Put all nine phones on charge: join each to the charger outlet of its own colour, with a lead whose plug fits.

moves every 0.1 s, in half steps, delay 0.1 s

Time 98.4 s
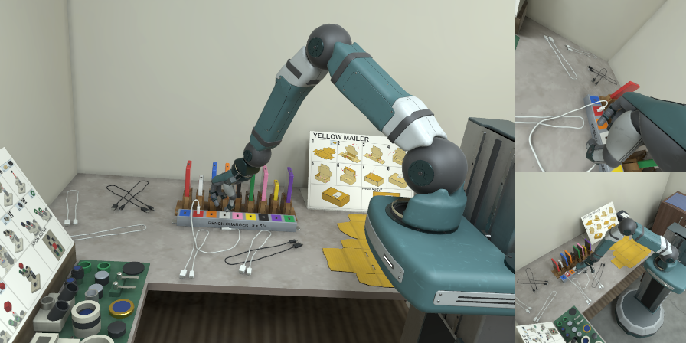C521 R490650548502600502428500570027t516518621i515577623m507544574e543520498

R521562423487498491500
R521562436487498491500
R513558459489498493500
R505548480493500496500
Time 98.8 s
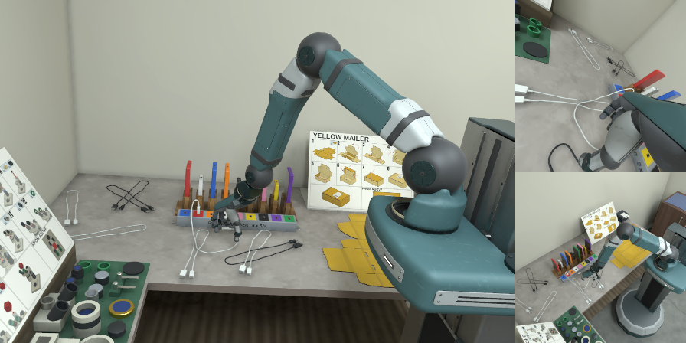C521 R495663533509599493427511567047t515504623i515589624m507544574e538525497

R500528494
hold
R500500500500500500500
hold
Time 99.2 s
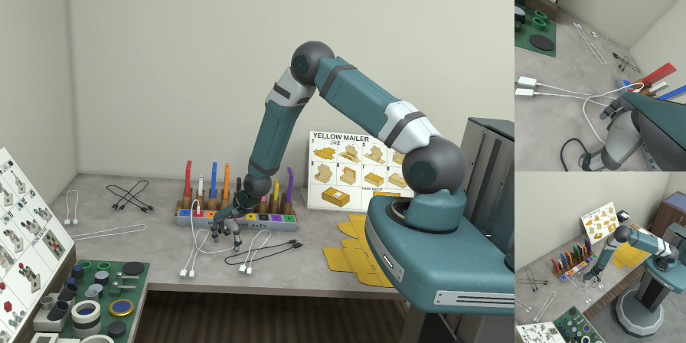C521 R495668531510599491427513567047t515504623i515589624m507544574e536530498

R500502500
R500516500
R501530498499500498500
R498524486499498498500
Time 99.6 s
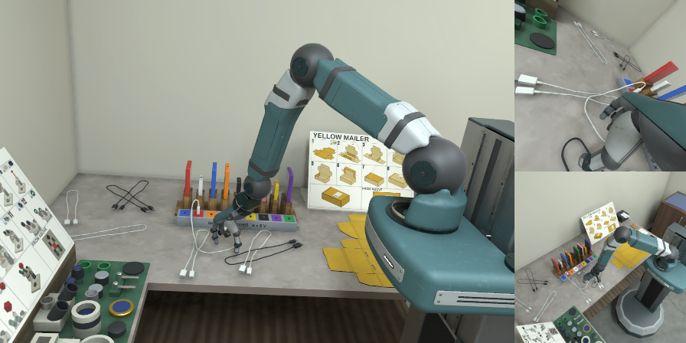C521 R495671531510599491427514567047t515504623i515589624m507544574e535531499

R494512473500494500500
R493502462500494500500
R494500460500492500500
R494500460500492500500
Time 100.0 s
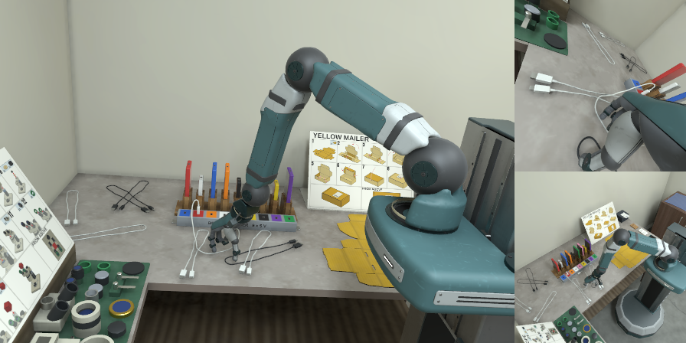C521 R494673525511599491425515564047t515504623i515589624m507544574e533533497

R494500460500492500500
R496500459500492500500
R496500459500492500500
R498500459500494500500
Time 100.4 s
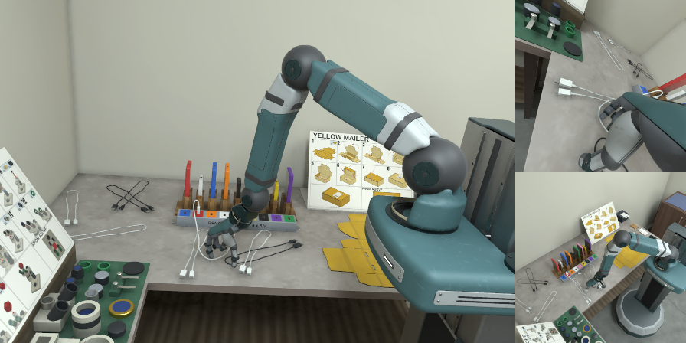C521 R493673516511599492421514560047t515504623i515589624m507544574e530532493

R498500459500494500500
R498500459500492500500
R499498461499492498500
R500486471
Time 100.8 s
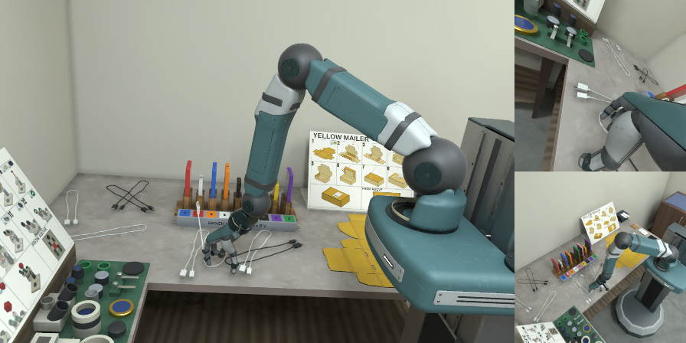C521 R493673508512599492418514555047t515504623i515590624m507544574e528531489

R499472484500498500500
R500464492
R498460499
R498460501
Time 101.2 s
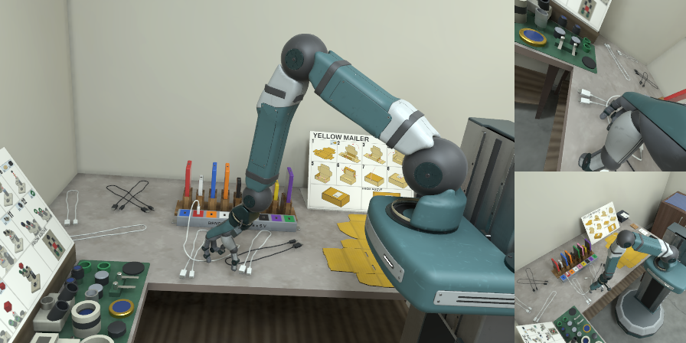C521 R493667505512599492417514553047t515504623i515589624m507544574e529526486

R500464500
R500478500
hold
hold
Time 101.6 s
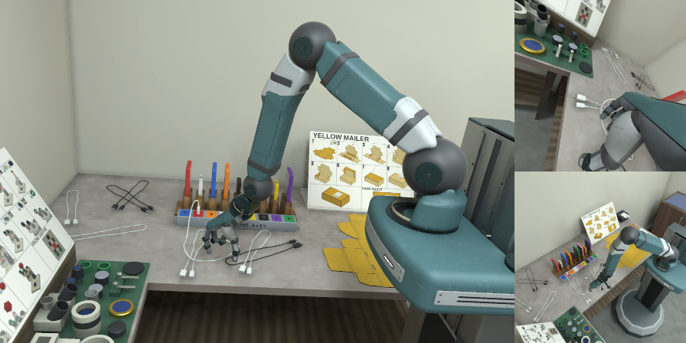C521 R493661505512599492417514553047t515504623i515589624m507544574e532520484

R500500500
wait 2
R495498541507500502500t500504495i500495492
R493498581514500504500t500505493
R497498595516500504500t500504493i500496492
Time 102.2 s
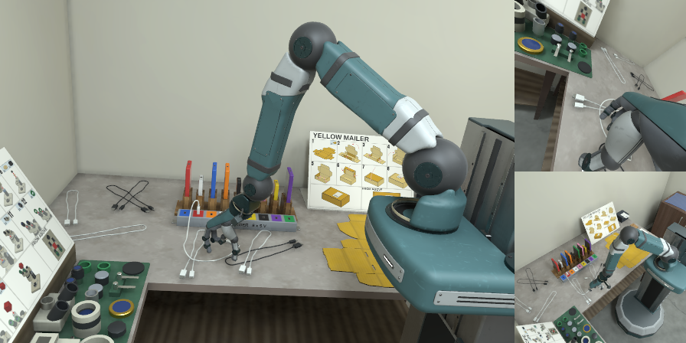C521 R492661508511599494417513554045t515505622i515588623m507544574e533520486

R501498596515500502500t500505491i500496492
R507496596515500502500t500505492i500495493
R512498597517500501500t501506492i501495493
R516498597517500501500t501505495i501496496
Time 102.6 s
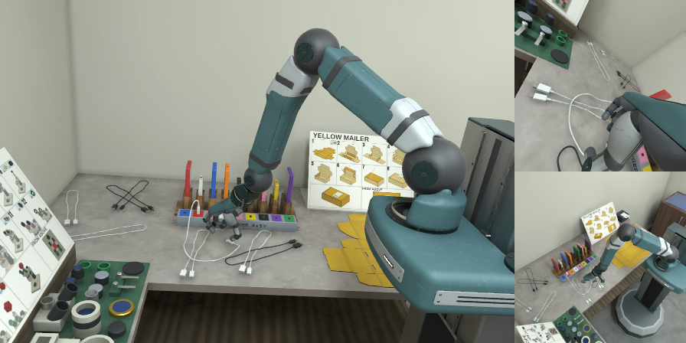C521 R492660529510599505416505555035t515512612i515580612m507544574e537523494

R519498594516500499500t501504497i501496498
R522506587516500499500t500504498i500496499
R521516579516500499500t500505499i500495500
R515532550515498500500t501505500i501495500
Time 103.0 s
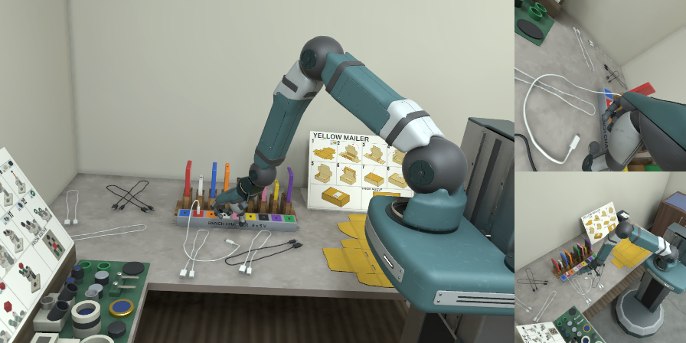C521 R496660550510598517416499555027t516517607i516575608m507544574e541528502

R508540519510496499500t501504500i501495500
R503526503i501495500
R502508499i500495500
Rt500501500i500495500
